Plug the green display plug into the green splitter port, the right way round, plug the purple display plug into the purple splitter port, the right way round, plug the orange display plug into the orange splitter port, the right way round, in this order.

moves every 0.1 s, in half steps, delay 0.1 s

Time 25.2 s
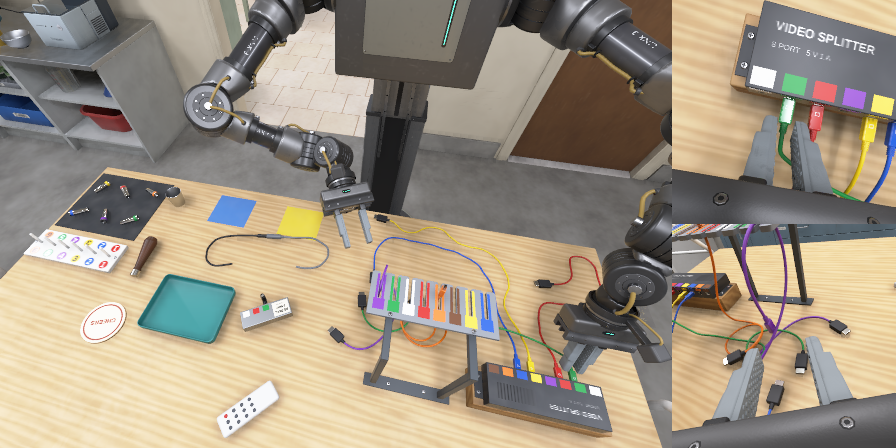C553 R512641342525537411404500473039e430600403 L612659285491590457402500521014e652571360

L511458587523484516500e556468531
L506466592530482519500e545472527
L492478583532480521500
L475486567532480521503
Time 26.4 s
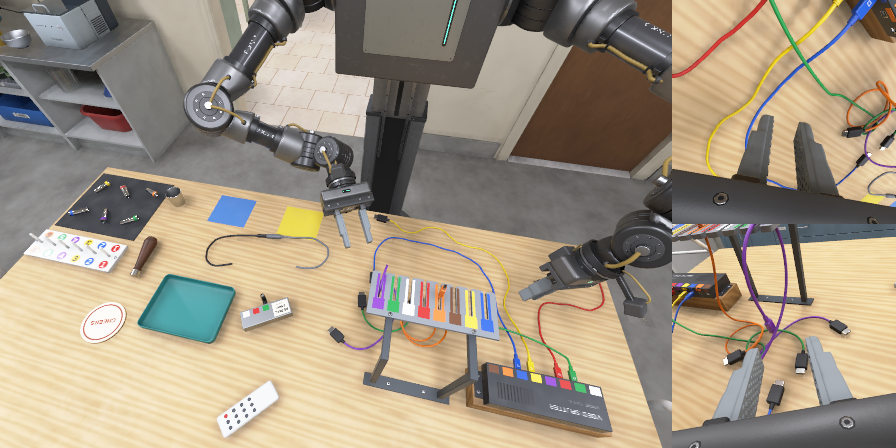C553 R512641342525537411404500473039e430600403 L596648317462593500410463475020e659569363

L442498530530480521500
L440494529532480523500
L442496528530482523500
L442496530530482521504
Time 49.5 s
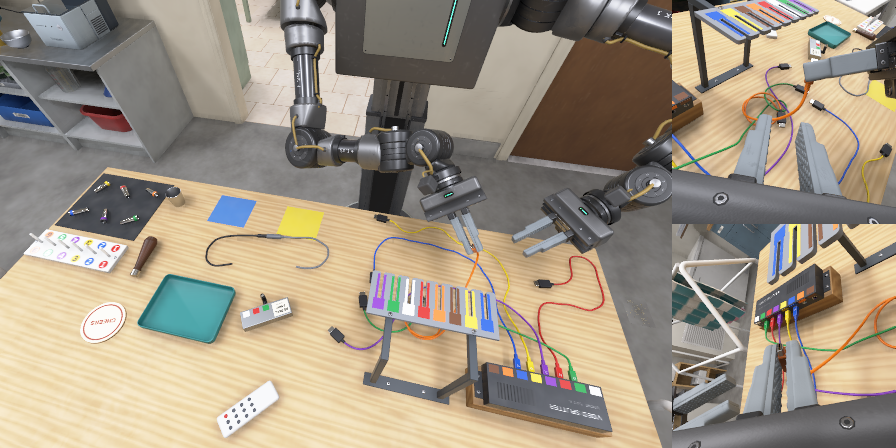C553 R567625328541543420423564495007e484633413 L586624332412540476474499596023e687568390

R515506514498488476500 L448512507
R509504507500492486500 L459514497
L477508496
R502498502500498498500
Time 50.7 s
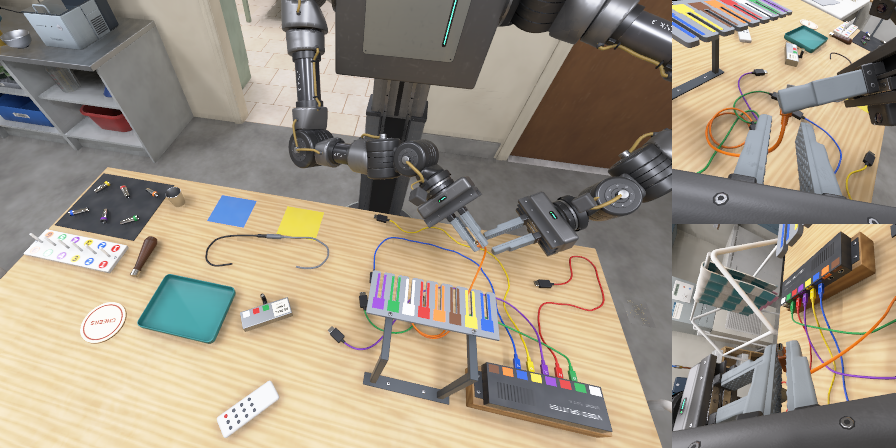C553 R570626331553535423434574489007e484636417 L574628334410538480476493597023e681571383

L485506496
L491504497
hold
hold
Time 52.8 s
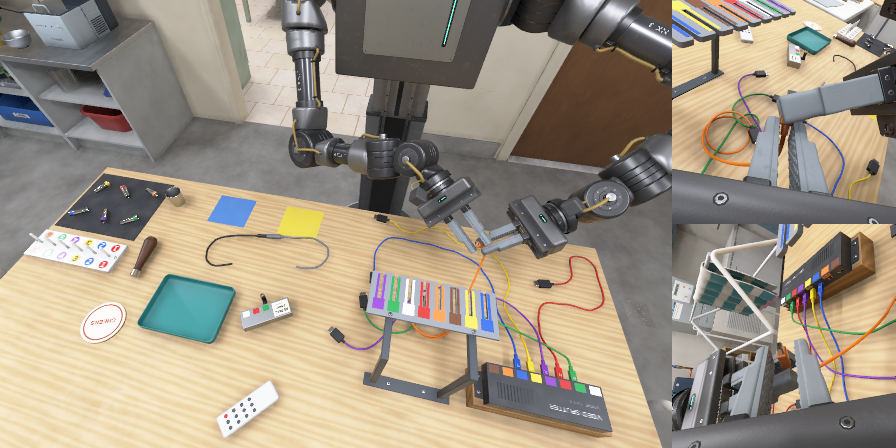C553 R570626331553535423434574489026e483637417 L571629333410538479475492596010e679572381

R439470547500500500540 L500502500502498498500
R421466536 L503506493505490493500
R412466517500500500540 L505512485508482488500
R408468506500500500540 L510518474512474486500
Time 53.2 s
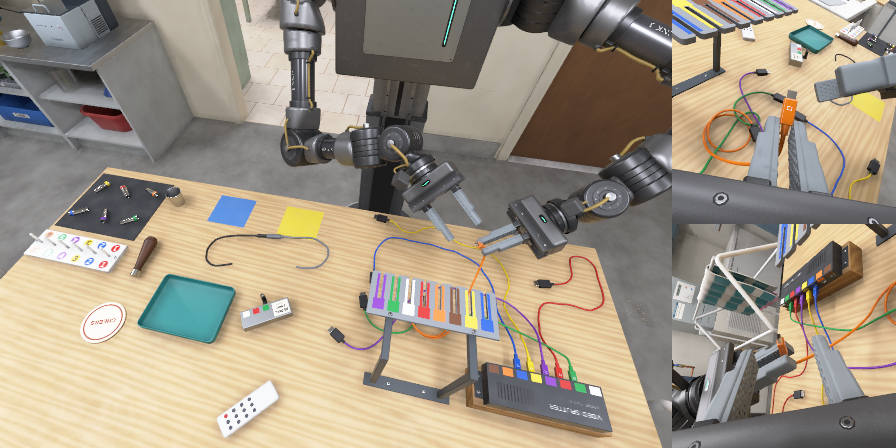C553 R560621338553535423434574489056e476639421 L571630333411540478472492596010e679572381

R425474503500500500539 L513522469515468483500
R458486501 L515524469517466481500
L515524469517466479500
L515524471517466479500
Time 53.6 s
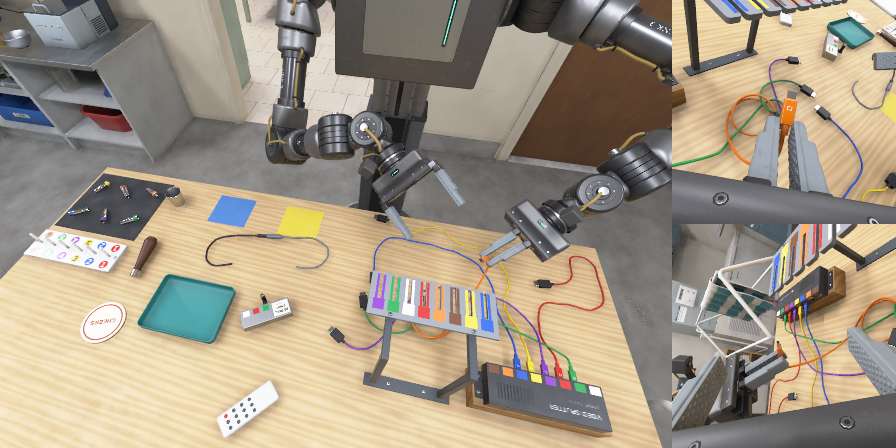C553 R546616339553535422434574489110e466637420 L573634327421551466453487587010e678571379

L517522471515466479500
L517524471517466479500
L515524471517466481500
L515522471517464481500e457480461
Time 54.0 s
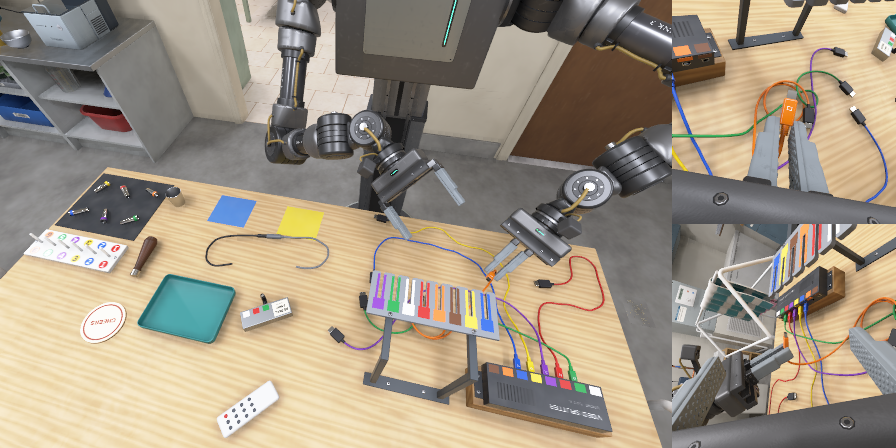C553 R546616339553535422434574489110e466637420 L577639322438565456433486573010e674569375

L518522473515466479500e450474458
L518522473517466479500e443474455
L518524475517466479500
L518522475517466479500
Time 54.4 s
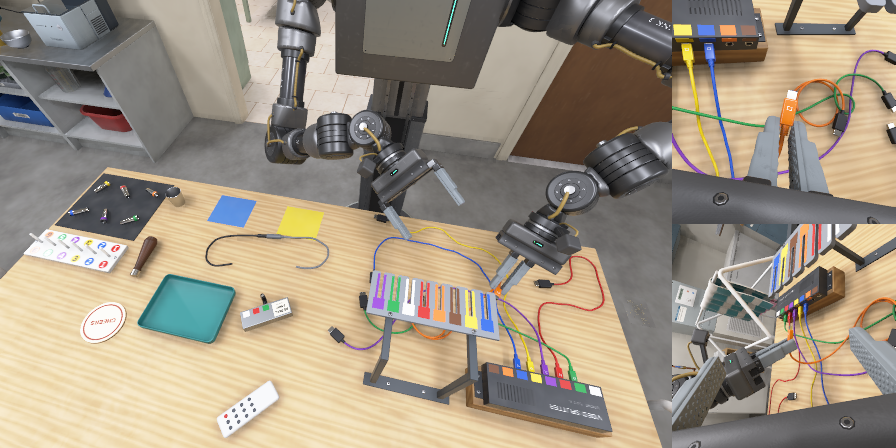C553 R546616339553535422434574489110e466637420 L580643316458577452417488554010e665565367

L518524475517466479500
L517524471517466479500
L511534458515470481500
L499546433512476486500
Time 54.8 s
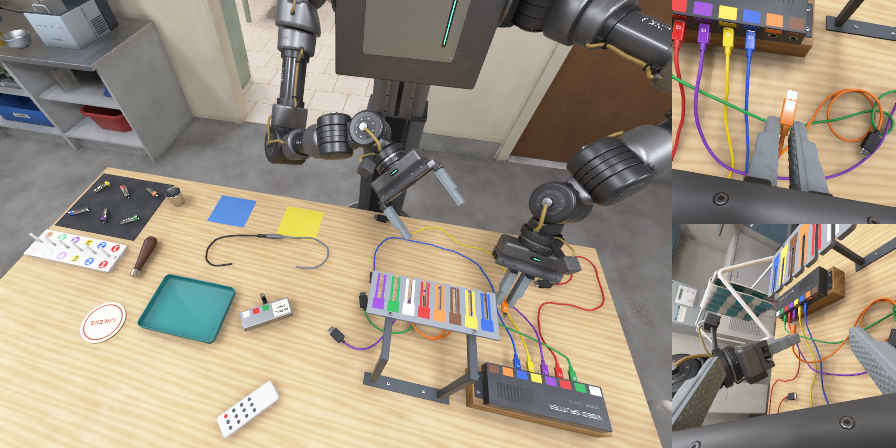C553 R546616339553535422434574489110e466637420 L584648311480586454406495532010e652562359

L491554422507486491500
L488550433
L492538453
L495528472
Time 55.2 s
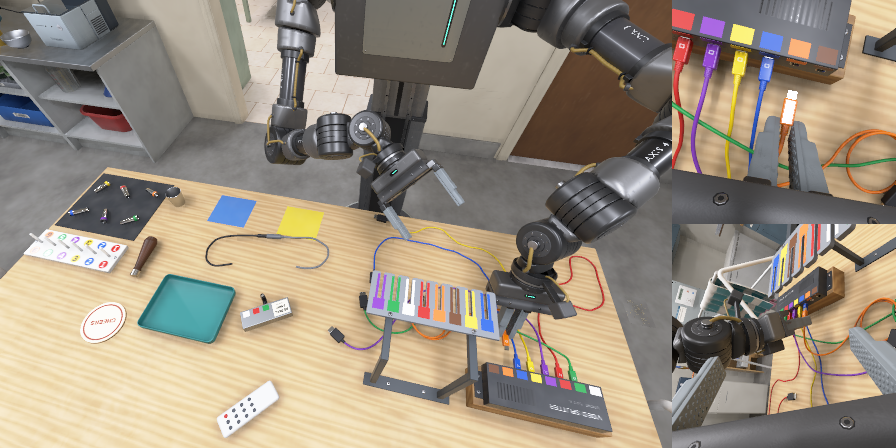C553 R546616339553535422434574489110e466637420 L583657297491590458402501521010e638566353

L496514487
L497508496
hold
hold
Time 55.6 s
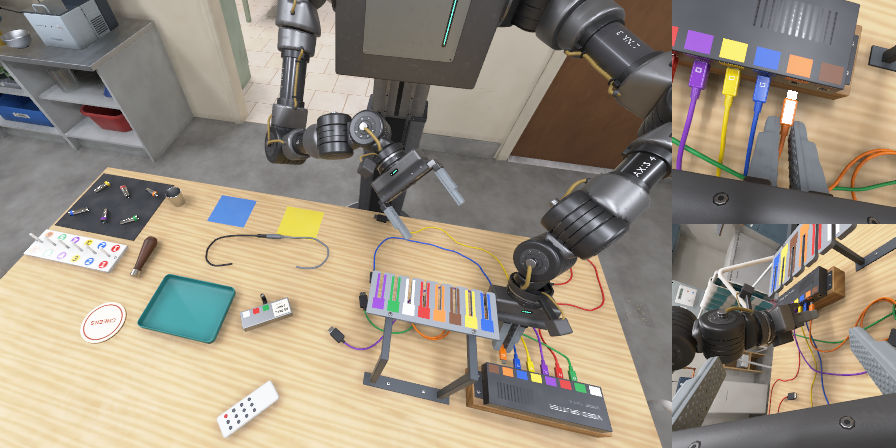C553 R546616339553535422434574489110e466637420 L582661294491590457402501521010e635569353

hold
L500498498
L499498494500498502500
L499498492
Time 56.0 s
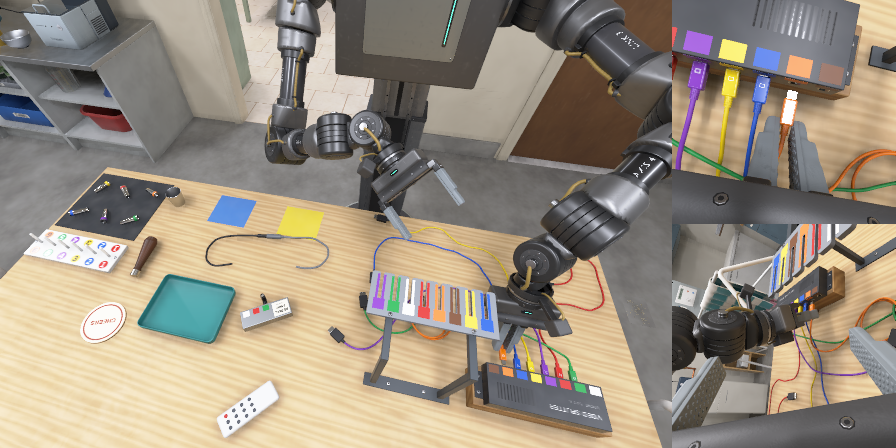C553 R546616339553535423434574489110e466637420 L582661293491590457402500521010e635570353

L497500492
L499500492
L498498490
L498498486
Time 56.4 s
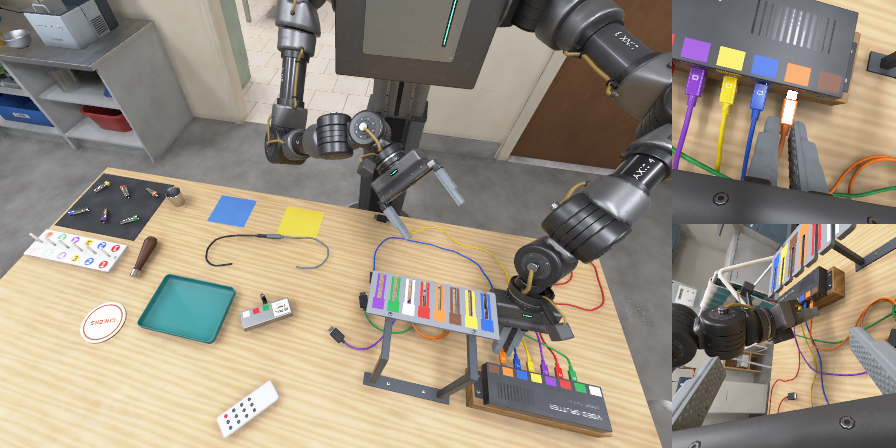C553 R546616339553535422434574489110e466637420 L581661292491590457402500521010e634570352

L497498484
L497498480
L496500478498500500500
L496500478
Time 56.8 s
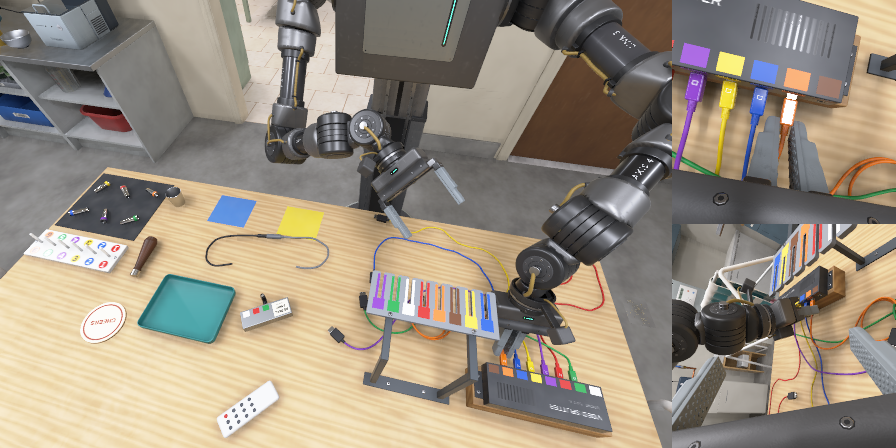C553 R546616339553535422434574489110e466637420 L581661291491591459402500521010e632570352

L497500480
hold
hold
L498498490
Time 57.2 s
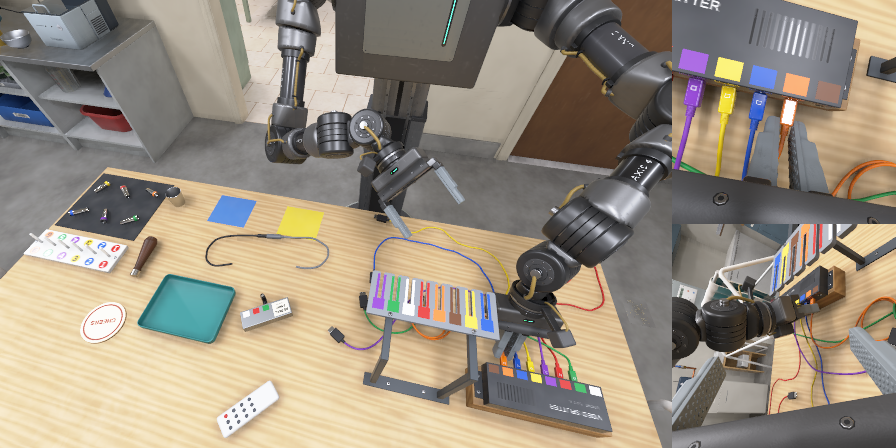C553 R546616339553535422434574488110e466637420 L581661290491591459402500521010e631570352

L500498498
L500498502
L501498504
hold
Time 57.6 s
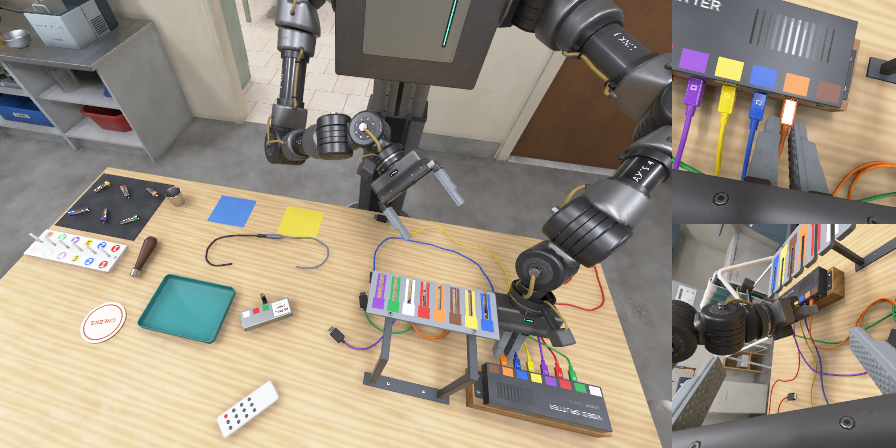C553 R546616338553535423434574489110e466637420 L581661290491590458402500521010e632570352

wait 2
L498498502
L500498500500500500510
L500498500500500500504
hold
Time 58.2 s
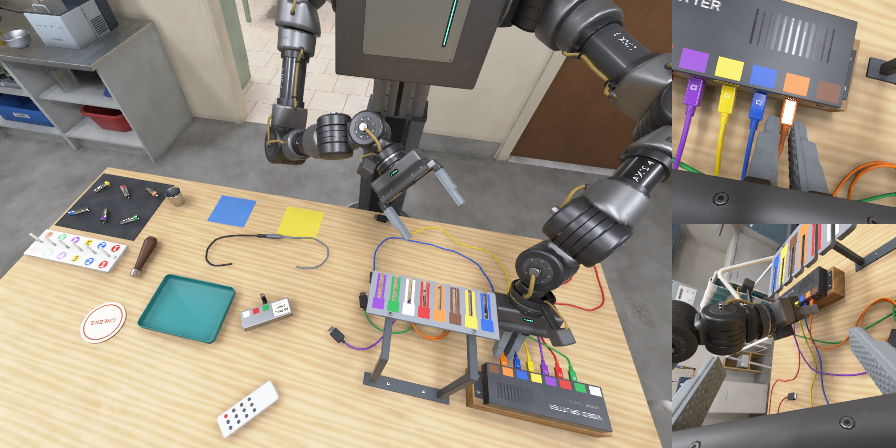C553 R546616339553535423434574489110e466637420 L581661290491590458402500521010e633570352

hold
L500498502
L501490508
L503476518500500500515e519478503
L509458529494506503500e546468510
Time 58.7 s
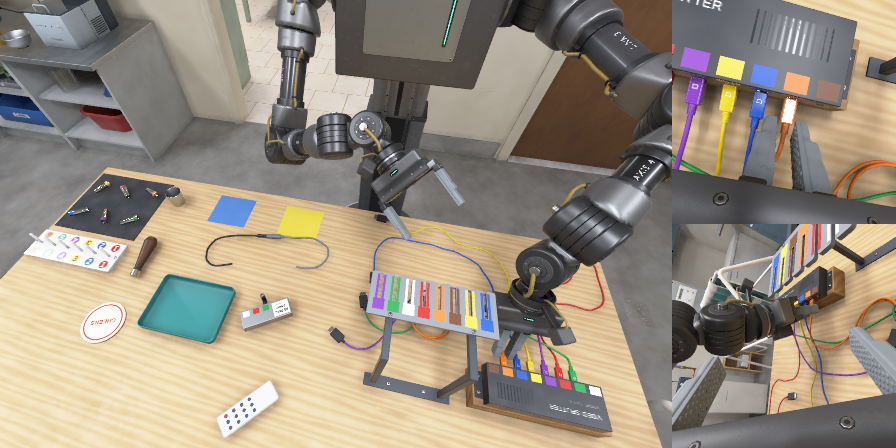C553 R546616339553535423434574489110e466637420 L581660291491590458402500521014e633570352

L517446538487512506538e570466520
Re507504503 L523444539479520508500
L525446538475522510536
L525448538472524513500
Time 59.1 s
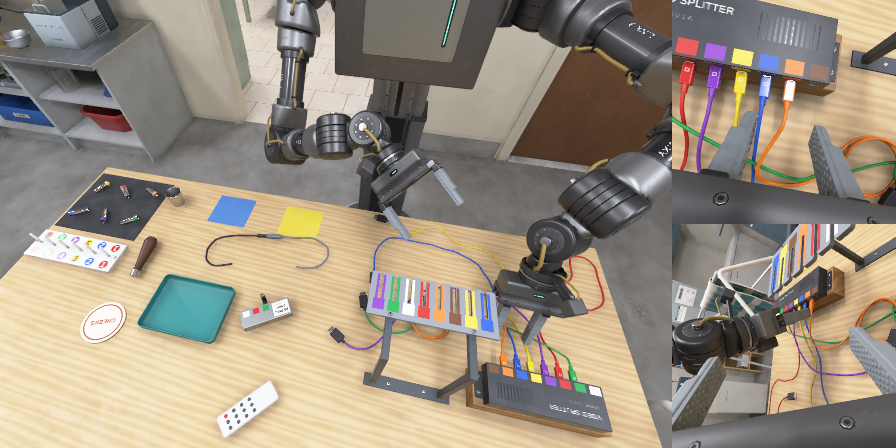C553 R546616339553535423434574489110e467638421 L584650298483585450405499530059e650563358

L525448538472524513532
L523448537471526511500
L523448537473524511520
L520458531477520510500
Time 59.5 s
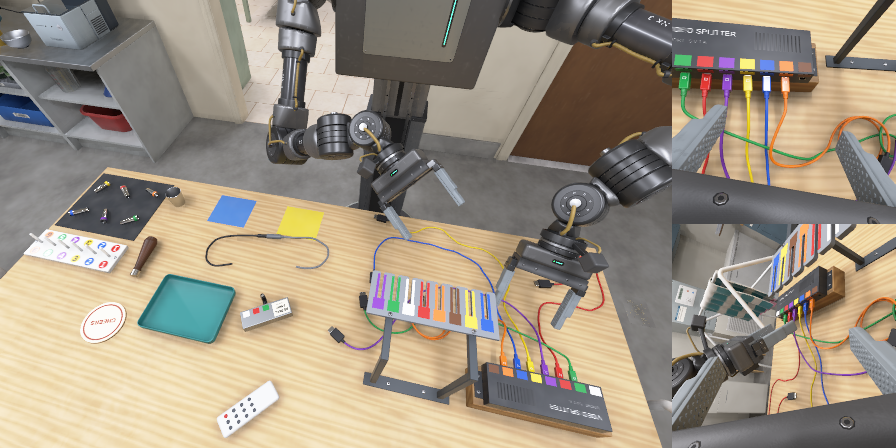C553 R546616339553535423434574489110e467638421 L589639305468572439411499545105e669563370

L514470524483516507500
L506484511490510504500
hold
hold
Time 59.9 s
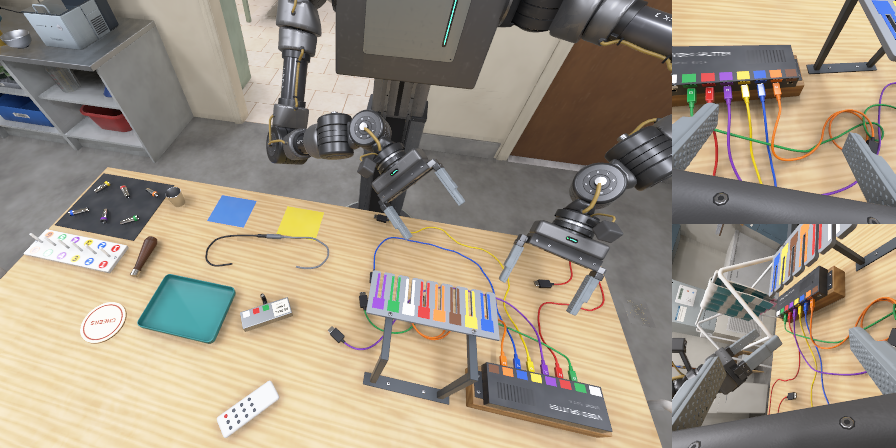C553 R546616339553535423434574489110e467638421 L592634310460565435415500553110e675564375

hold
hold
hold
hold
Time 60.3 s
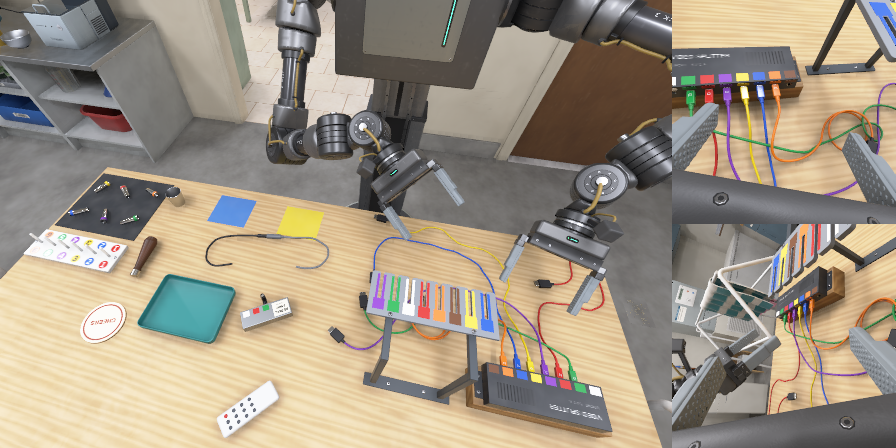C553 R546616339553535423434574489110e467638421 L592634309459565435416500553110e675564376

hold
hold
hold
hold
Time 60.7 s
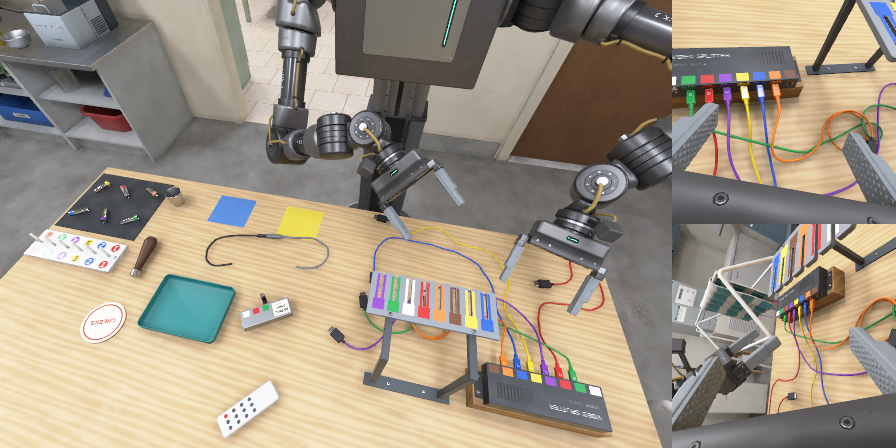C553 R546616339553535423434574489110e467638421 L592634309459565436415500553110e675564376

hold
hold
hold
hold
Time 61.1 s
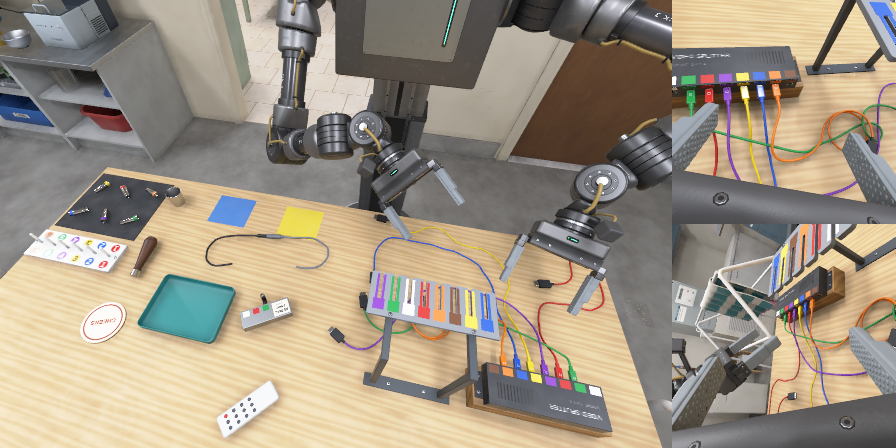C553 R546616339553535423434574489110e467638421 L592634309459565436415500553110e675564376

done
